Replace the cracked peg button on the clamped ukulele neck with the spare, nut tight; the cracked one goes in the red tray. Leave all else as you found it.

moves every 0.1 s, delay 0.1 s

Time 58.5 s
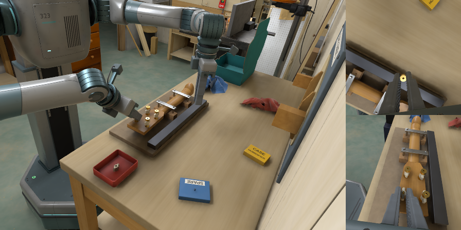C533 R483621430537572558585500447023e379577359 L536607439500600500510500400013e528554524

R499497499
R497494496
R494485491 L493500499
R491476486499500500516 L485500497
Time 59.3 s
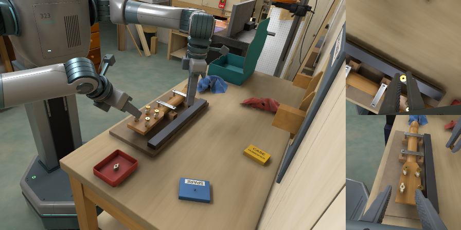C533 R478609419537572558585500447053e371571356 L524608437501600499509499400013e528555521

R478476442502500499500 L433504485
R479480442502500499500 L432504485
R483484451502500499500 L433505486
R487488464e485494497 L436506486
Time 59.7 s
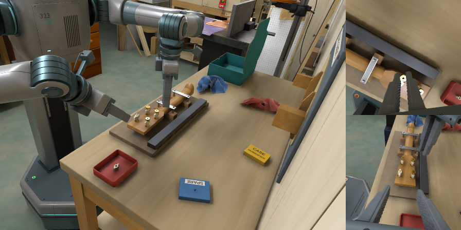C533 R471603402538571560585500447060e363569354 L504609433501600500509499400013e526555516

R492493479 L443508488
L453511491
L467513494500500501500
L479515497
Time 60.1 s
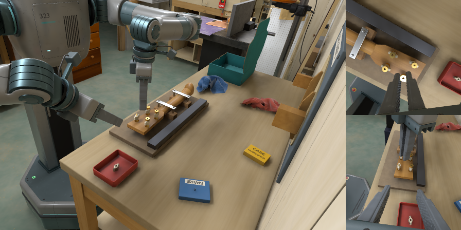C533 R468600395538570561585500447060e358567354 L485613429500600500509500400013e521558505

L489513499
L495510501
hold
hold
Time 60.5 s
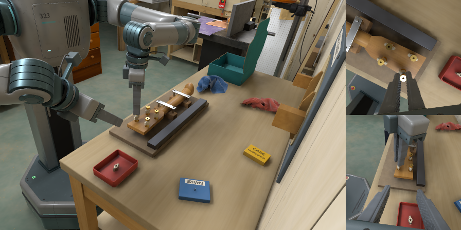C533 R468601395538570561585500447060e358567354 L482617429500600500509500400013e521560504

hold
hold
L500499501
hold
R500499502 L501499502
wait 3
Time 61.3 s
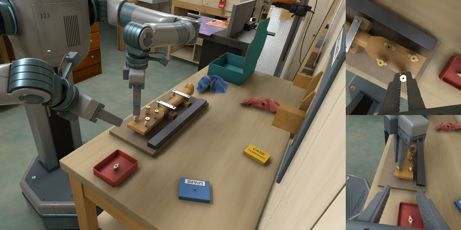C533 R468601395538570561585500447060e358567354 L482617429500600500509500400013e521560504

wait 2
L499501501
L499503501
L499504501
L499505502
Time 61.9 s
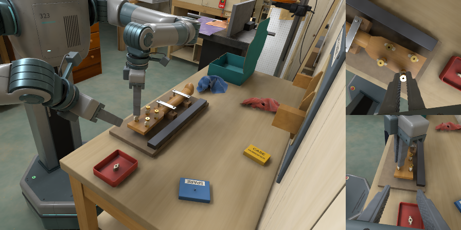C533 R468601395538570561585500447060e358567354 L482617429500600500509500400013e521561504

L499505502
L500504502
L500499502
hold
hold
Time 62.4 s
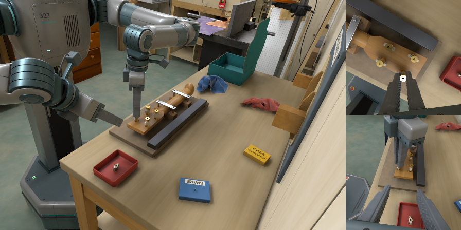C533 R468601395538570561585500447060e358567354 L482619429500600500509500400013e521562504

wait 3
L500499502500522500500
L500499502500544500500
L500499502500561500500
L500499502500567500500
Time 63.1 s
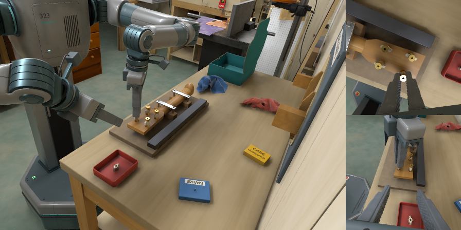C533 R468601395538570561585500447060e358567354 L482619429500600500481500402013e521561504

L500499501500568500500
L500499501500569500500
L500499501499569500500
L499499501499569500500
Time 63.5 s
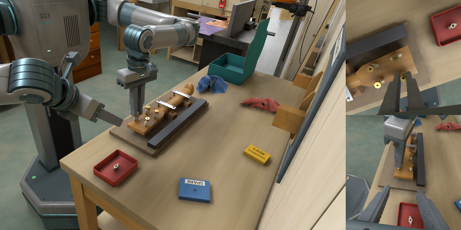C533 R468600395538570561585500447060e358567354 L482619429500600500417500444013e521561504

L499499501499569500500
L499499501499569500500
L499499501500569500500
L499499501500569500500
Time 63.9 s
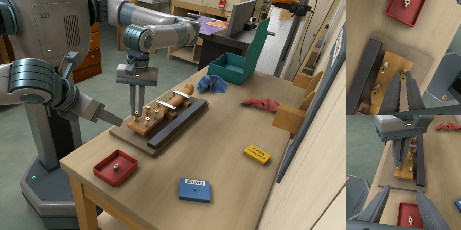C533 R468601395538570561585500447060e358567354 L482619429500600500400500509013e521561504

L499499501500569500500
L499499501499569500500
L499499501499569500500
L499499501500569500500
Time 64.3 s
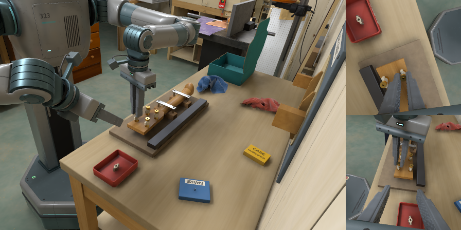C533 R468601395538570561585500447060e358567354 L482619429500600500444500583013e521561504

L499500501500569500500
L498500501500569500500
L498500502500570500500
L498500502500570500500
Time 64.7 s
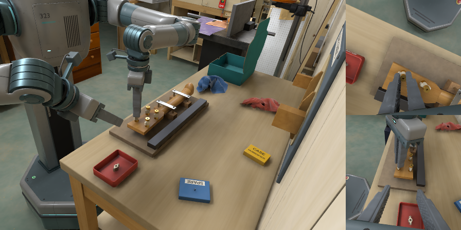C533 R468600395538570561585500447060e358567354 L482619429500600500519500598013e521561504

L498500502500570500500
L498500502500569500500
L499500502500569500500
L499500502500569500500
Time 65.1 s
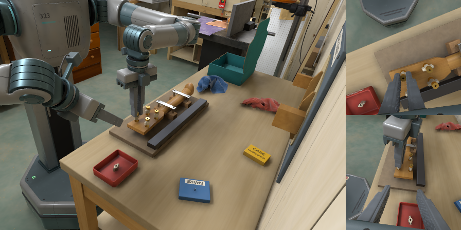C533 R468601395538570561585500447060e358567354 L482619429500600500583500555013e521560504

L499500502500569500500
L499500502500566500510
L499500502500547500509
L499500502500526500500
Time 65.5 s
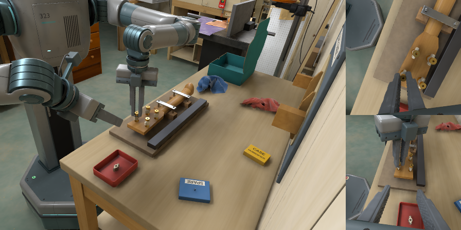C533 R468601395538570561585500447060e358567354 L482619429500600500598500482022e521560504

hold
L500499501500499500500
L500499501500478500500
L500499501500455500500
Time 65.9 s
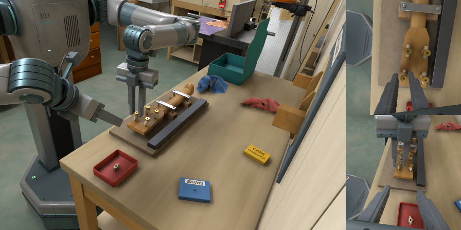C533 R468600395538570561585500447060e358567354 L482619429500600500595500468022e521560504

L500499502500438500500
L500499502500431500500
L500499502500429500500e500500500
L500499501500428500500
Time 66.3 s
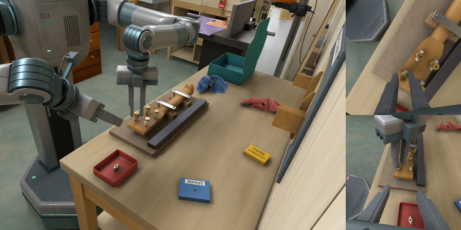C533 R468601395538570561585500447060e358567354 L482619429500600500597500526022e521561504

L499499501500428500500
L499499501500428500500
L499499502500428500500
L500499502500428500500
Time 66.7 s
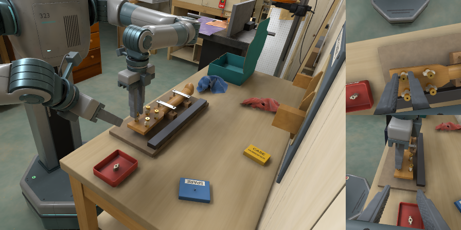C533 R468601395538570561585500447060e358567354 L482619429500600500547500588022e521560504

L500499502499428500500
L500499501499428500500
L500498501499428500500
L500498501500428500500e500500500
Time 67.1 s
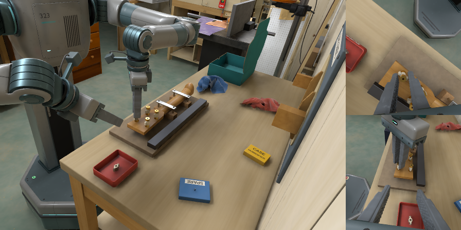C533 R468601395538570561585500447060e358567354 L482619429500600500458500591022e521561504

L500499502500428500500
L499499502500428500500
L499499502500428500500
L499499501500428500500
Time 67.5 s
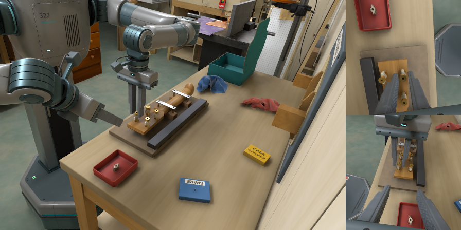C533 R468600395538570561585500447060e358567354 L482619429500600500408500540022e521561504

L500499501500428500500
L500499501499428500500
L500499502499428500500
L500499502500428500500e500500500
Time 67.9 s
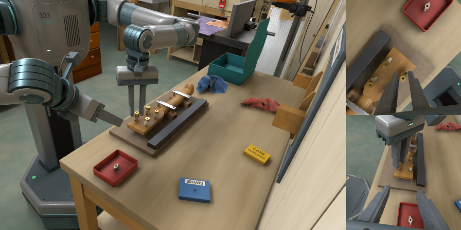C533 R468601395538570561585500447060e358567354 L482619429500600500413500451022e521562504

L500499502500428500500
L500499501500428500500
L499499501500428500500
L499499501500428500500
